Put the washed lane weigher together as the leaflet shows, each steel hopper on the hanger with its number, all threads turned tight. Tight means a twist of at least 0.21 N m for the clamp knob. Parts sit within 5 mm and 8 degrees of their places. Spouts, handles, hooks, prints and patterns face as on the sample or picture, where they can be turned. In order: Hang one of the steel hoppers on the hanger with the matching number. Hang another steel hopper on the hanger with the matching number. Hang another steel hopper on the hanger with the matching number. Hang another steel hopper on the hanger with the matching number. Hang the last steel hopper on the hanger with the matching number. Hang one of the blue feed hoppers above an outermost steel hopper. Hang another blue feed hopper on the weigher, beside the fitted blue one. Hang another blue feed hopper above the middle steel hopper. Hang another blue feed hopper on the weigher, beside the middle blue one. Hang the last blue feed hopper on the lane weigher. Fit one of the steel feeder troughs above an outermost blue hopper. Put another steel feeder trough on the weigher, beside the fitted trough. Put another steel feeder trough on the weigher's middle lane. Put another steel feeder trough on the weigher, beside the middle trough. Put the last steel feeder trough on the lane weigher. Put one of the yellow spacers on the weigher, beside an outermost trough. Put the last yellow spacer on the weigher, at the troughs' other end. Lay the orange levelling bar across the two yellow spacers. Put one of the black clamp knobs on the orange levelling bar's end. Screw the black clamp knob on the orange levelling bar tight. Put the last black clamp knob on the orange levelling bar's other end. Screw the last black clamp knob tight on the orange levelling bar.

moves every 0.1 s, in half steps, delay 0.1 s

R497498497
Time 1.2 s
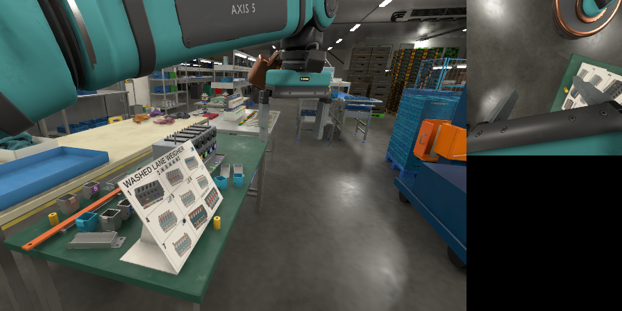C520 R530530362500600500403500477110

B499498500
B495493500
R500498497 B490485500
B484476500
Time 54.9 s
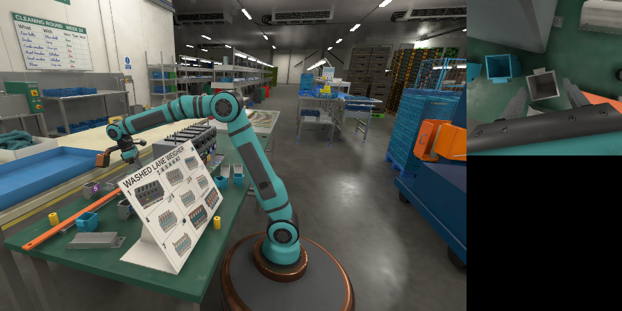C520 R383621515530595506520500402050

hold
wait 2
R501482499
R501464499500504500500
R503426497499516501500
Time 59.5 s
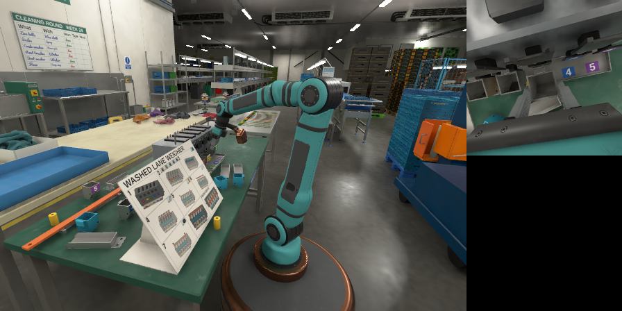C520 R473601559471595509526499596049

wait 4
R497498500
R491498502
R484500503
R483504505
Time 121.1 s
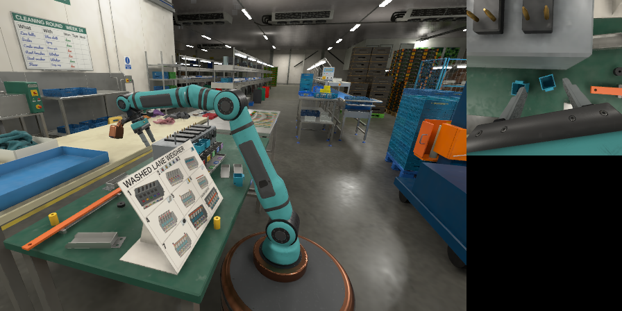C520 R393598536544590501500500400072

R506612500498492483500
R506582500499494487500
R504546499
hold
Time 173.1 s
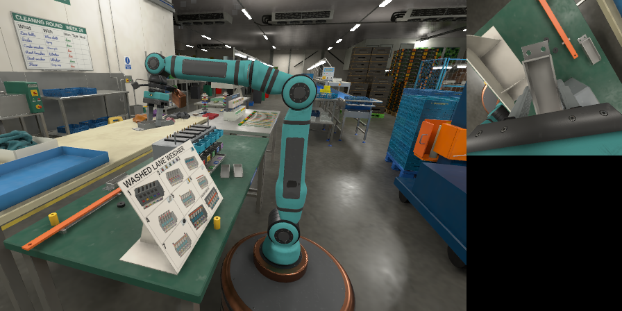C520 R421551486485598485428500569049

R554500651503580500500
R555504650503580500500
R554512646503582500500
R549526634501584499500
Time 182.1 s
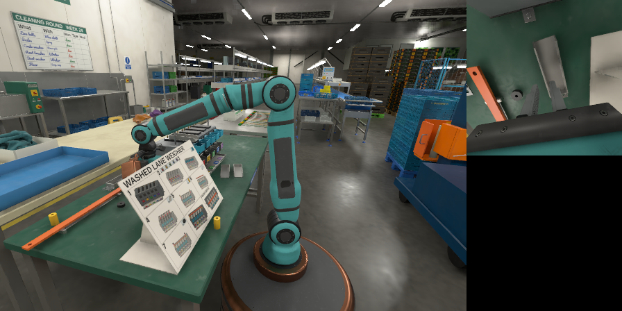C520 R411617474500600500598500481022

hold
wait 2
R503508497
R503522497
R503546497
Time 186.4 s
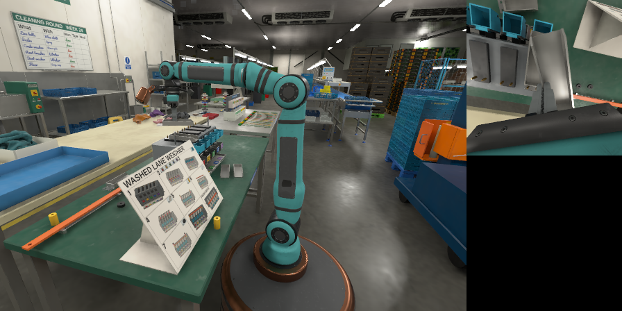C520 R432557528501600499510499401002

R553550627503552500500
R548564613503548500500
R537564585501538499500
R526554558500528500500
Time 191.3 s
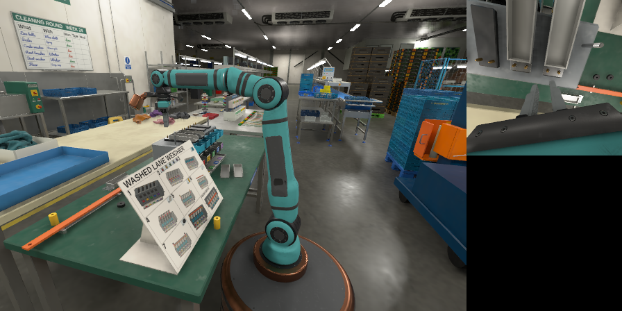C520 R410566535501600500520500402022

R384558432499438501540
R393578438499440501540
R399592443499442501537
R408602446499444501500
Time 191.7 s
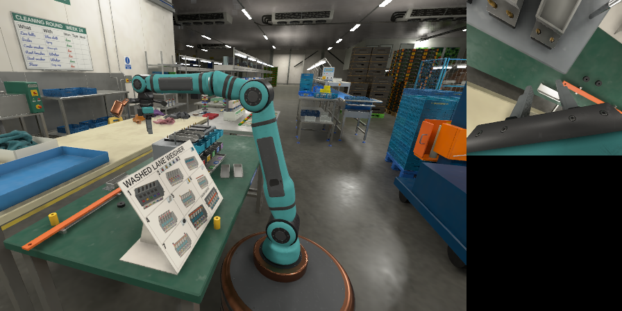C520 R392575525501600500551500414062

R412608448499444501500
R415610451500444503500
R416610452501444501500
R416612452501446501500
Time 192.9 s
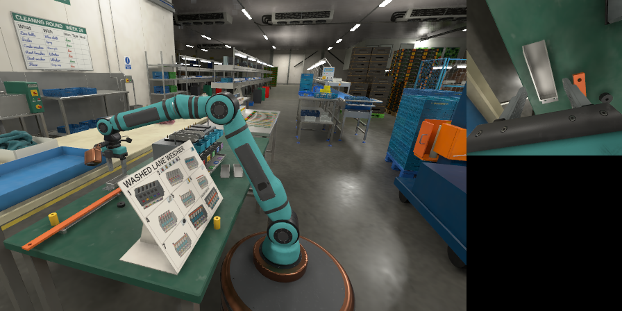C520 R358618506501600500596499471072

hold
hold
hold
R501508499
R503520497
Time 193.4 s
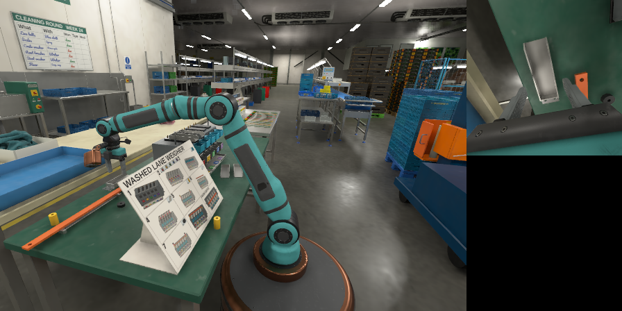C520 R358619506501600500596499472072

R503544497
R504560496
R503562497
R503552497
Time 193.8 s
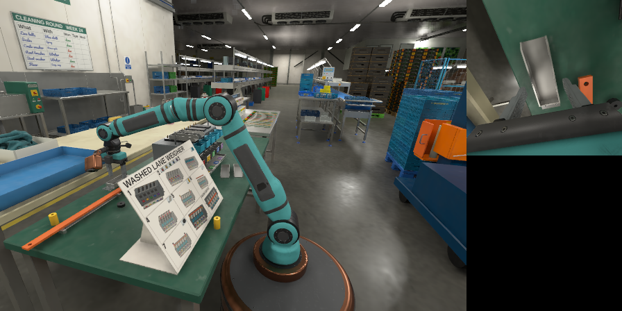C520 R358627506501600500596499472072

R501530499
hold
hold
R501498499499500501467
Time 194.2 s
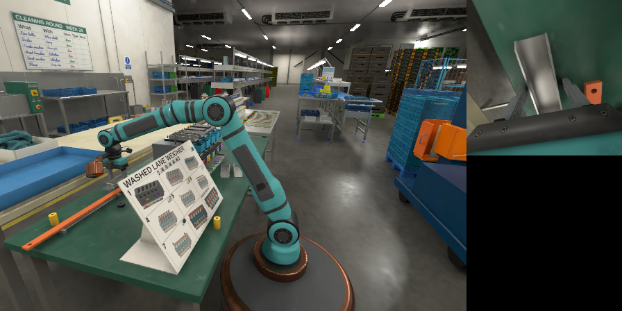C520 R358631506501600500596499472072

hold
hold
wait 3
R501482499
R504464499
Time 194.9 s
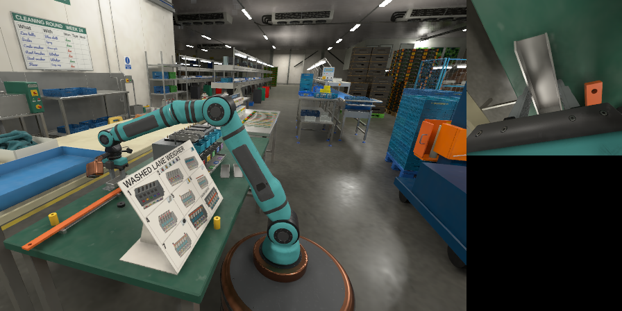C520 R358631506500600500596500471049

R514430506500508500500
R526400514500518500500
R541374525500530500500
R551362532501540501500
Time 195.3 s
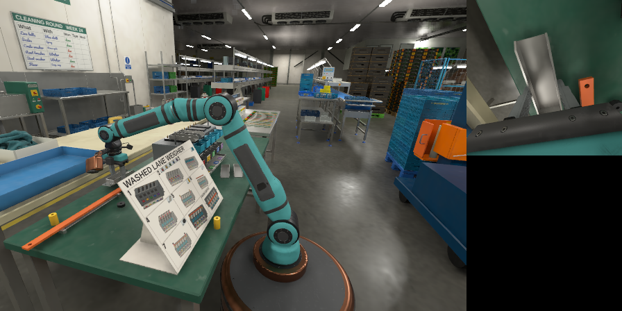C520 R360622507500600499594500467049

R558360537501544499500
R560358540501546499500
R560358540501548499500
R562358538500548500500
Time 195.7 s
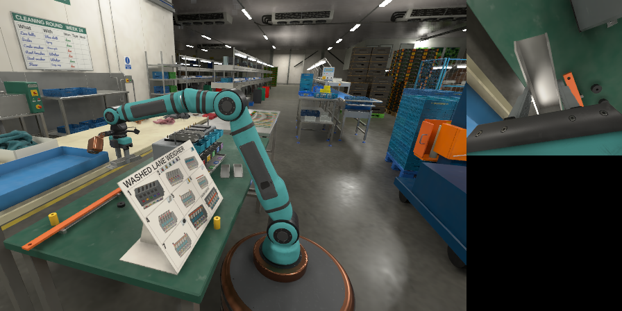C520 R368601513500600500584499446049

R565358541500548500500
R569362543500548500500
R577372549500550500500
R588384555501552499500
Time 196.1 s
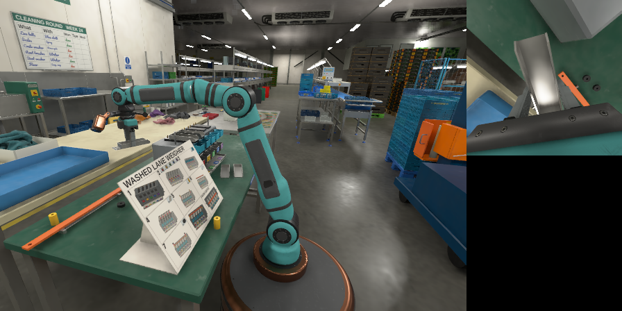C520 R377580519500600499568499427049

R600402566501554499500
R613422573501554499500
R621446579500552500500
R628466584501552501500
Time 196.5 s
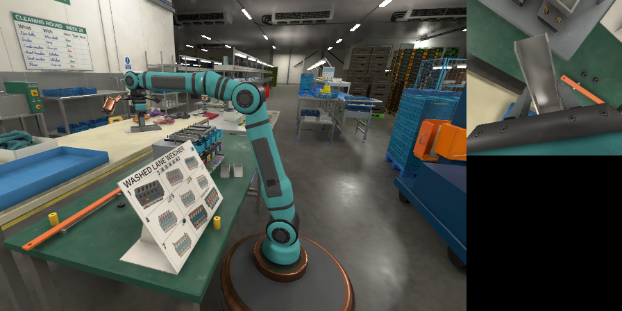C520 R392566529500600499545499411049

R630480584501550501500
R632490586501548499500
R632496586501548499500
R630500587501548499500
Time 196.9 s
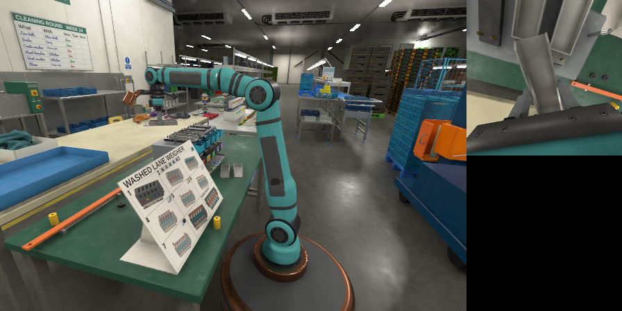C520 R411563543500600499520499402049

R630508587501548499500
R629514586501548499500
R625526581501546499500
R615534574500544500500
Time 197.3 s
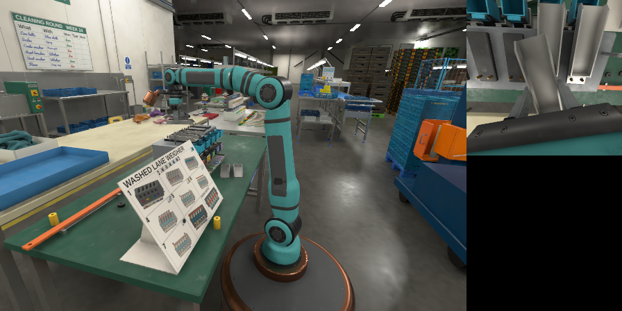C520 R431564556500600499494499400049

R591536558500536500500
R567530541500526500500
R538520525501516499500
hold
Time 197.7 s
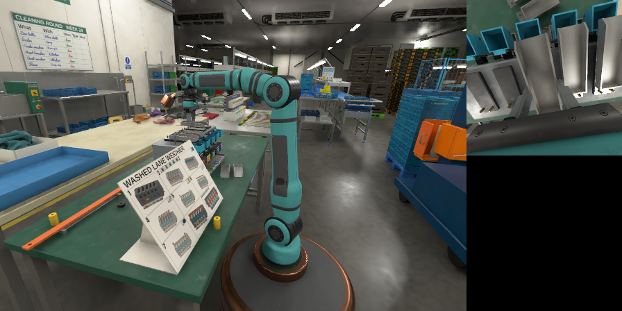C520 R444570565500600499475499403049

hold
R504498499
hold
hold
hold
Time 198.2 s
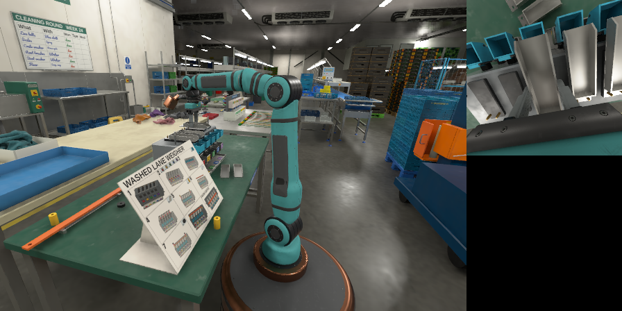C520 R446571566500600499473500404049

R501500499
R500504497
R500510497
R503516497
R503520497
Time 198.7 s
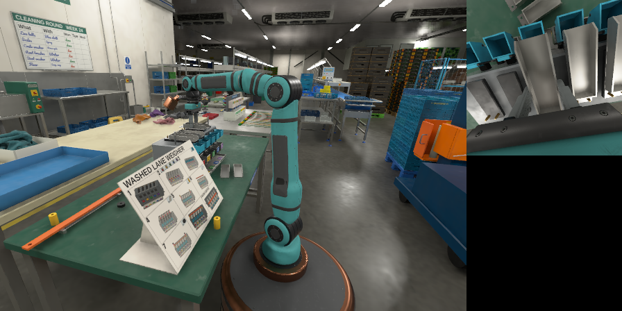C520 R445573566500600499473500404049

R503522497
R501520499
R501518499
R501514499
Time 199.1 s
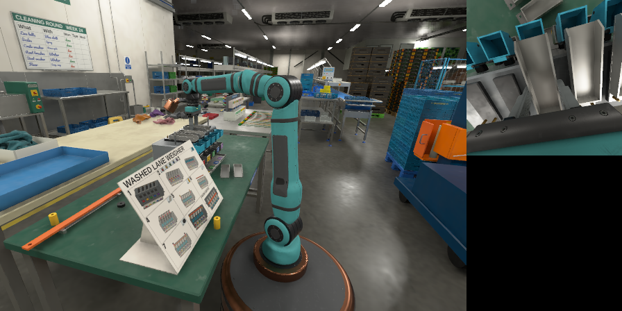C520 R445576566500600499473500404049

R503512497
hold
hold
hold
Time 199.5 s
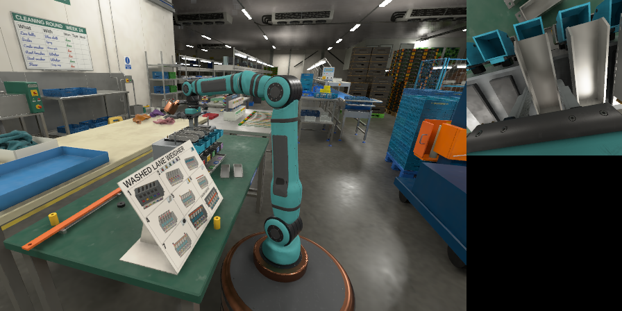C520 R445578566500600500473500404049

hold
R501498499500498500523
hold
hold
hold
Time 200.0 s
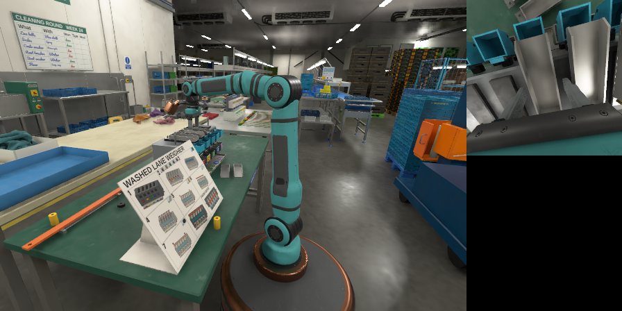C520 R445578566500600499474500404072

R503496500
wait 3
R503484497
R503468497501502501500
R512448495501504501500
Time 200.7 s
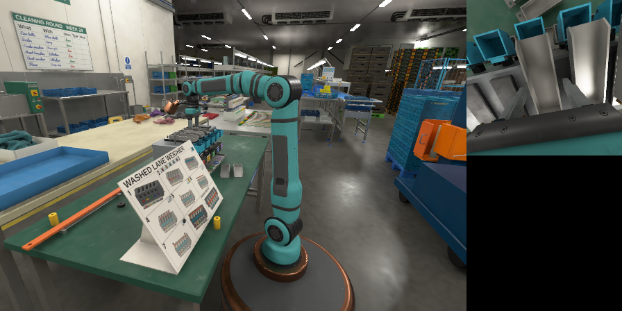C520 R445577566500600500474500404072

R526436487500510503500
R555442474501520504500
R585454460503532506500
R612468447503542506500
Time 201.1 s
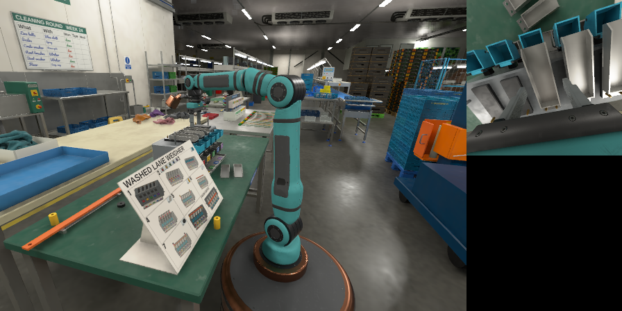C520 R451568563498600500466500406072

R629476440504550507500
R635482437504554507500
R638490437505558506493
R635510440507562507500
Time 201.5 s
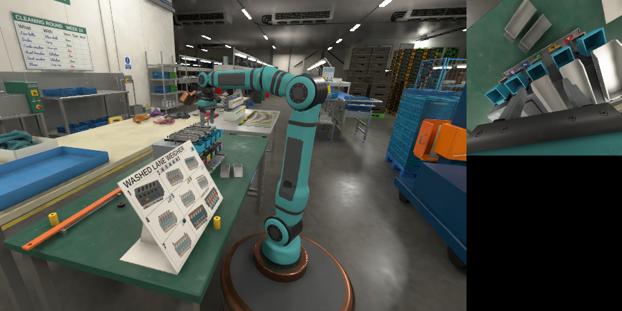C520 R471566555495600503442499419071

R626538445508568506500
R604574454510570508500
R578606467510570505500
R546630480510566505500
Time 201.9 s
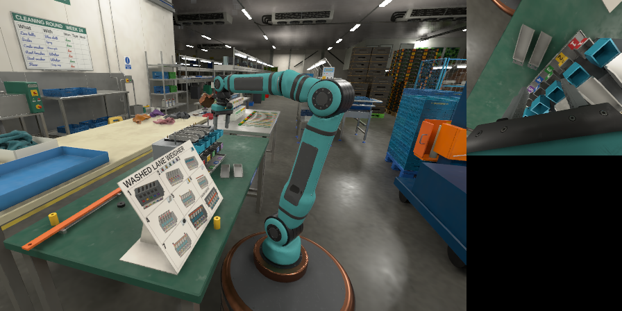C520 R488574547493599509417499445065

R526642490508560503500
R512648495510556502500
R506648497510554502500
R503644500510552502500
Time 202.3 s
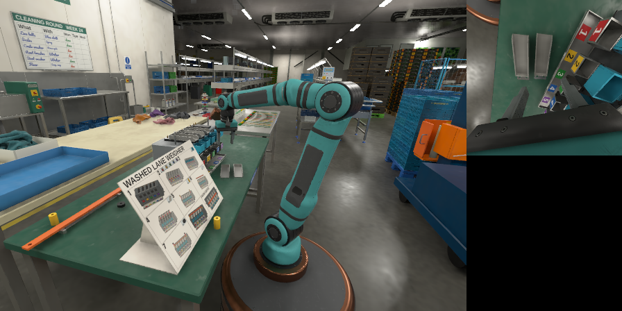C520 R491596546496599516404500474065

R503636500510548502500
R503610500507540502500
R501580499506528500500
R501544499503516500500
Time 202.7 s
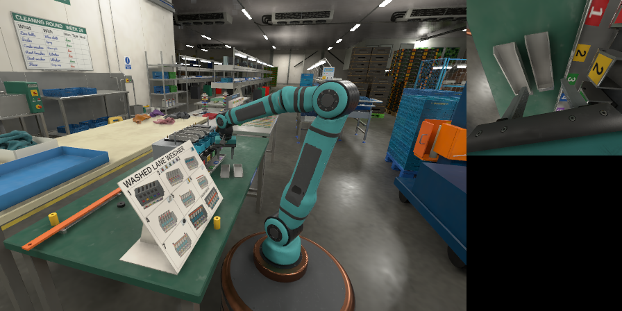C520 R491616547499598520400500498065

R501520499
hold
hold
hold
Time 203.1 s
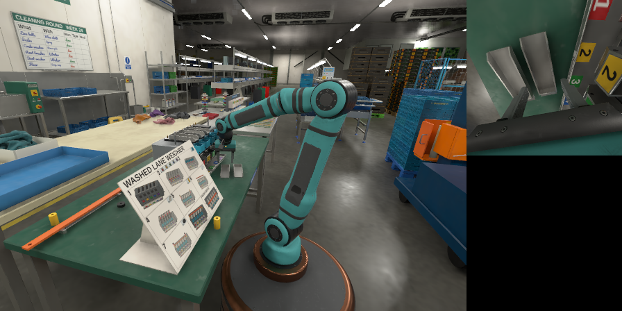C520 R492618547500598521400500500065

hold
hold
hold
R499500499
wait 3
R500510500
R500524500499500499500
R500548500
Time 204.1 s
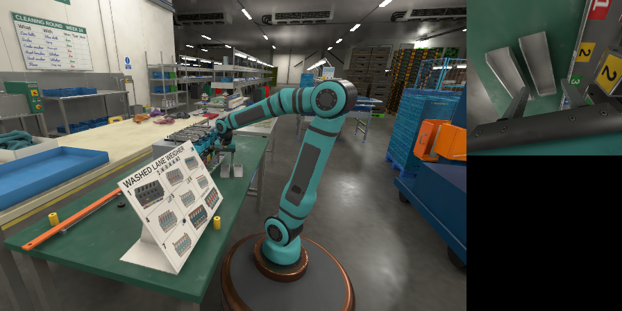C520 R491619547499598522400499500065

R500566500
R501564499
R503554497
R501532499
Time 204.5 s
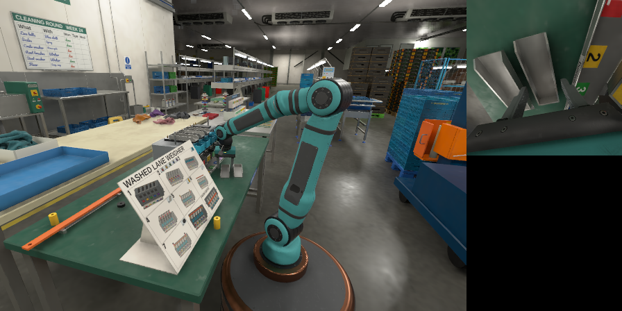C520 R491628547499598521400499501065

hold
R500504497499500499474
hold
hold
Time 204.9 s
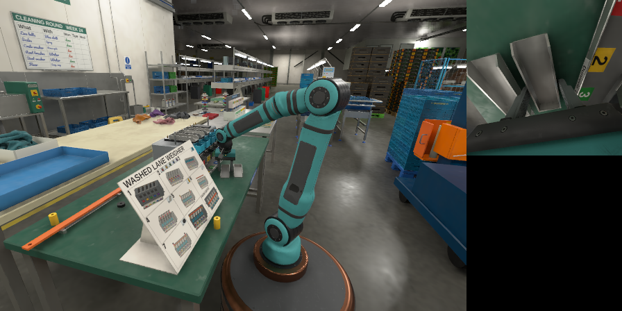C520 R491631547500598521400500501050

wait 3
R501484499
R501464499
R500426500
R500392500
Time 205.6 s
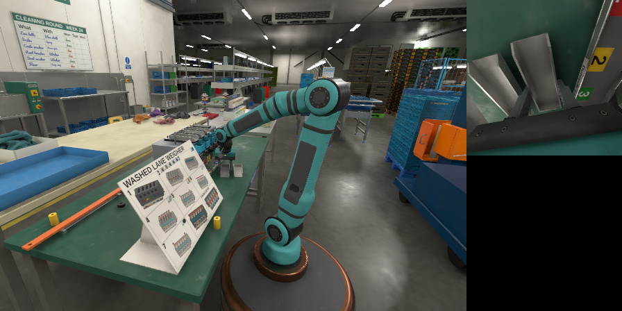C520 R491628547500598521400500501049

R500364500
R501346499
R501340499
R501338499
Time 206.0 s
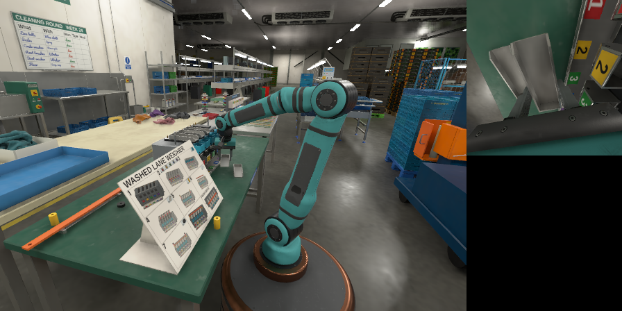C520 R491609547500598521400500500049

R501338499500498500500
R497338503500496500500
R485344513500484500500
R469352528500472500500
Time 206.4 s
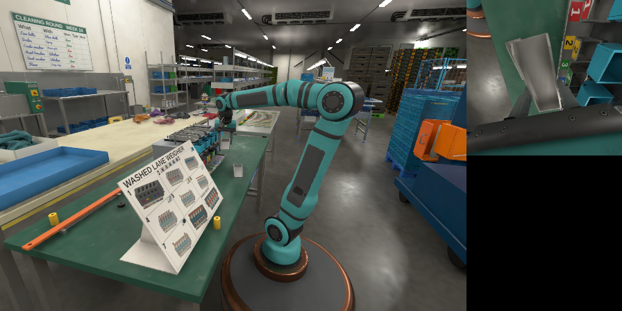C520 R491584547500598521400500499049

R448374550500452500500
R429400567500436500500
R415434579500422500500
R410462585501416501500
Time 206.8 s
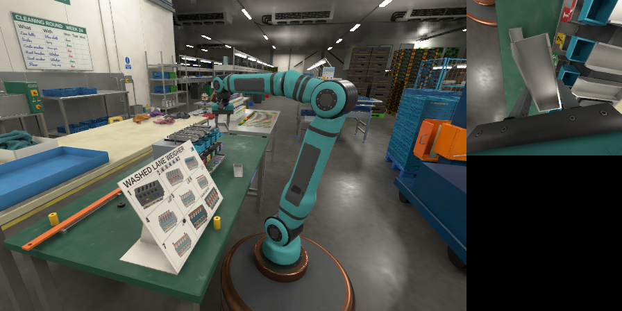C520 R483565555495598520403500475049

R409482588501414501500
R409494588501414501500
R409502588501414501500
R408510586500414503500
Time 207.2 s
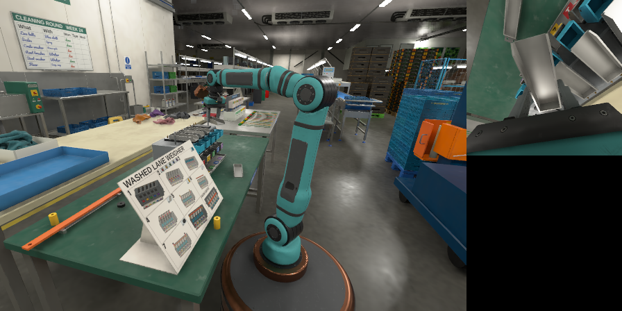C520 R469562568487598516424500435049

R412522585500418503500
R418532580500422503500
R436538563500438500500
R454536544500454500500
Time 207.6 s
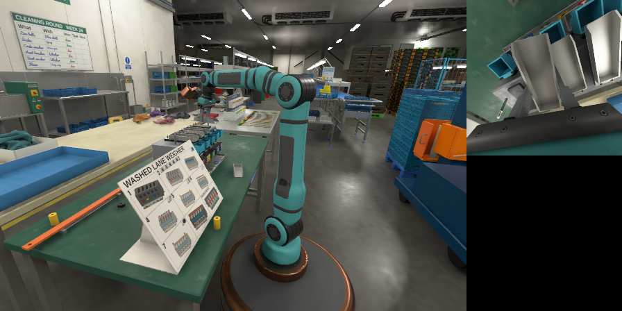C520 R455566581481598508459500409049

R475524523
R490512509
R497502503501496501500
hold
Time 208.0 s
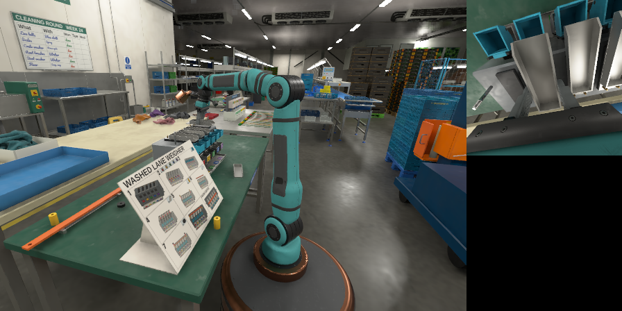C520 R451570585480598505473500404049

hold
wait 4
R506496497
hold
hold
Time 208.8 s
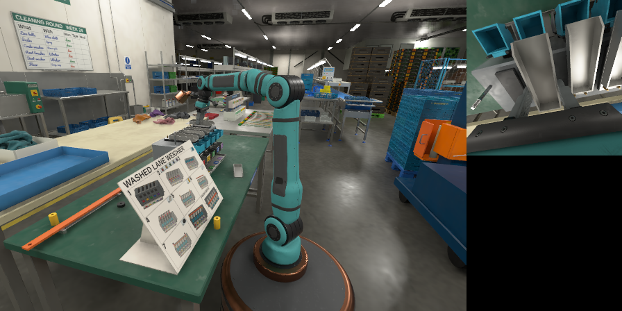C520 R451570585480598506473500404049

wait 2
R501500499
R503504497
R503510497
R503516497
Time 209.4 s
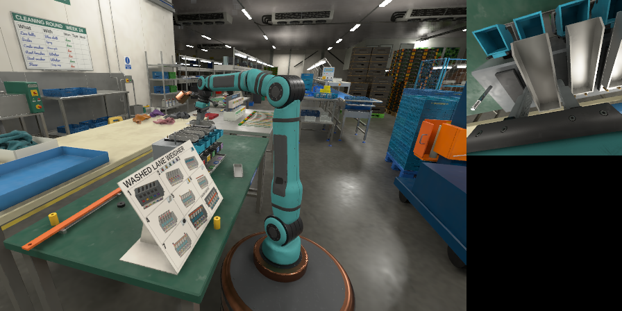C520 R451571585480598506473500404049

R503520497
R501522499
R501522499
R503518500
